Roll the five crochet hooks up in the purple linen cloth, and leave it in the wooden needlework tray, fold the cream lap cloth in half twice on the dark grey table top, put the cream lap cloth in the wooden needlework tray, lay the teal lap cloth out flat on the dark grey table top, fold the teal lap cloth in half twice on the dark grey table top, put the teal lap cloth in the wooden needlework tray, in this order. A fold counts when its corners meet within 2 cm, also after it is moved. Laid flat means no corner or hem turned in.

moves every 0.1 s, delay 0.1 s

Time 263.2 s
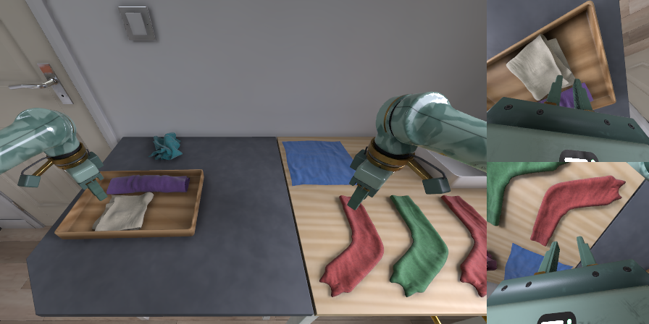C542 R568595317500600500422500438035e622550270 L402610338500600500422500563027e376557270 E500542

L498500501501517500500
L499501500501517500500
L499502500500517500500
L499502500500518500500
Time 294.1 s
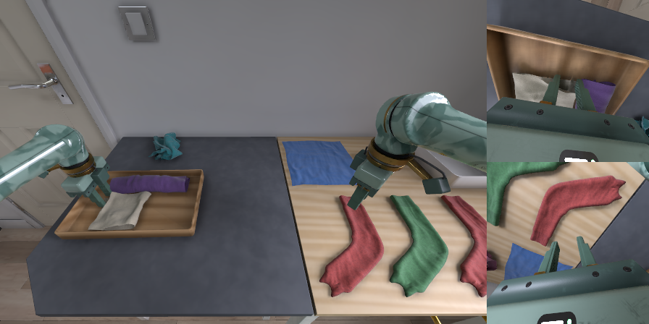C542 R568595317500600500422500438035e622550270 L397622343500600500502500600030e381566272 E500542

hold
L500499500
hold
hold
L500499500500500500503
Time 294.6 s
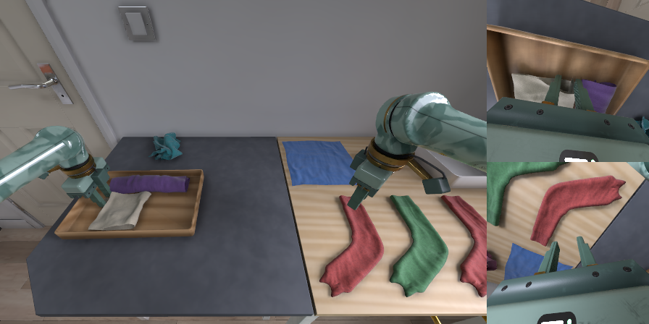C542 R568595317500600500422500438035e622550270 L397623343500600500502499600026e380566272 E500542

hold
hold
L500500499500500500497
hold
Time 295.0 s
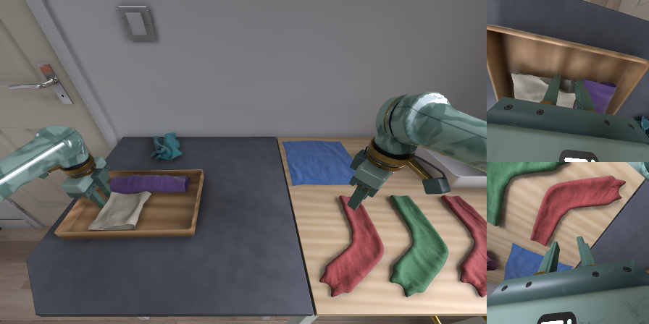C542 R568595317500600500422500438035e622550270 L397622344500600500502500600027e381566272 E500542

hold
hold
L500499500500500500497
L500499500500500500496
hold
